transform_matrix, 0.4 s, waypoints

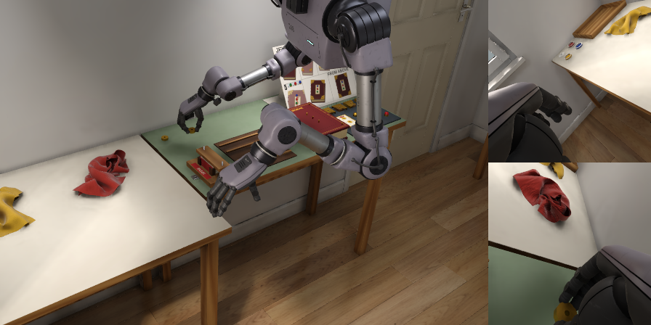R 294 -400 82, -4 -4 -100, 98 -20 -3, 19, tips 15 27 124, 22 61 126, 5 62 125, -12 42 56, -28 40 51. L 370 291 272, 0 0 -100, -100 0 0, 96, tips 15 12 123, 26 -105 124, 5 -106 125, -16 -106 122, -40 -102 103. Base. Camera 716 1214 1039, -31 -78 -55, -94 34 4
right matrix: 0.202 0.978 -0.041 0.294 0.978 -0.204 -0.038 -0.400 -0.045 -0.033 -0.998 0.082; gripper: 0.019; thumb: 0.015 0.027 0.124; index: 0.022 0.061 0.126; middle: 0.005 0.062 0.125; ring: -0.012 0.042 0.056; little: -0.028 0.040 0.051
left matrix: 0.000 -1.000 -0.001 0.370 -1.000 0.000 0.000 0.291 0.000 0.001 -1.000 0.272; gripper: 0.096; thumb: 0.015 0.012 0.123; index: 0.026 -0.105 0.124; middle: 0.005 -0.106 0.125; ring: -0.016 -0.106 0.122; little: -0.040 -0.102 0.103
base: 0.000 0.000 0.000

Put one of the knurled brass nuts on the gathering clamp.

right matrix: -0.338 0.939 -0.067 0.290 0.941 0.339 -0.005 -0.363 0.018 -0.065 -0.998 0.093; gripper: 0.004; thumb: 0.017 0.050 0.117; index: 0.021 0.049 0.122; middle: 0.005 0.052 0.120; little: -0.027 0.039 0.052
left matrix: -0.001 -1.000 0.000 0.370 -1.000 0.001 0.000 0.290 0.000 0.000 -1.000 0.272
